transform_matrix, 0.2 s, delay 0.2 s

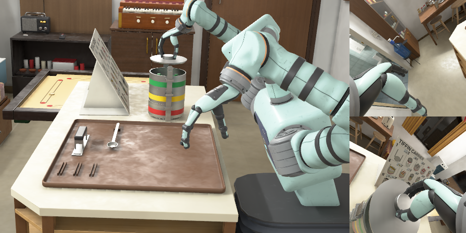R 450 -490 238, -1 0 -100, 82 -57 0, 37, tips 13 13 104, 20 63 105, 5 63 105. L 386 429 268, 0 0 -100, -87 -50 0, 81, tips 13 10 103, 18 -89 104, 3 -90 105. Base. Camera 487 1382 640, -4 -94 -33, -100 2 5
right matrix: 0.574 0.819 -0.006 0.450 0.819 -0.574 -0.004 -0.490 -0.007 -0.002 -1.000 0.238; gripper: 0.037; thumb: 0.013 0.013 0.104; index: 0.020 0.063 0.105; middle: 0.005 0.063 0.105
left matrix: 0.501 -0.865 0.002 0.386 -0.865 -0.501 0.004 0.429 -0.003 -0.004 -1.000 0.268; gripper: 0.081; thumb: 0.013 0.010 0.103; index: 0.018 -0.089 0.104; middle: 0.003 -0.090 0.105
base: 0.000 0.000 0.000

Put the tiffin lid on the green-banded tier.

right matrix: 0.575 0.818 -0.001 0.450 0.818 -0.575 0.003 -0.492 0.002 -0.003 -1.000 0.203; gripper: 0.022; thumb: 0.014 0.032 0.100; index: 0.019 0.053 0.103; middle: 0.005 0.053 0.102
left matrix: 0.501 -0.865 0.002 0.386 -0.865 -0.501 0.004 0.429 -0.003 -0.003 -1.000 0.268
